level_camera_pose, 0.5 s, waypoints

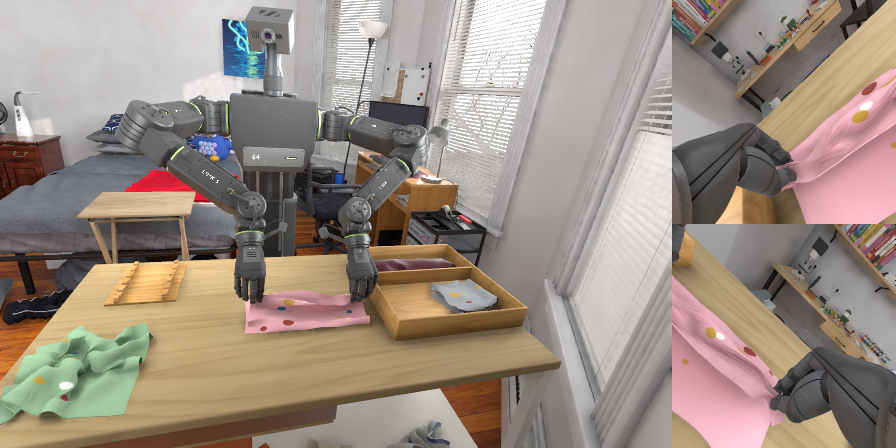R -140 445 641, 0 100 -1, 25 -1 -97, 0, tips 13 31 104, 18 43 106, 3 44 106, -11 38 102, -23 40 92. L 82 453 683, 0 100 -1, -25 1 97, 0, tips 14 -35 103, 19 -47 106, 5 -43 105, -11 -39 102, -23 -40 92. Base. Camera 499, 3 37 93, 100 -8 0
R465611410500600499525499403000t500500500i500500500m500500500r500500500l500500500 L520613421500600499475501597000t500500500i500500500m500500500r500500500l500500500 B500500500

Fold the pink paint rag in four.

R464618413500600499525499403000t505539475i496475486m501486492 L520618423500600499475501597000t505465476i497525487m499510494r500499500
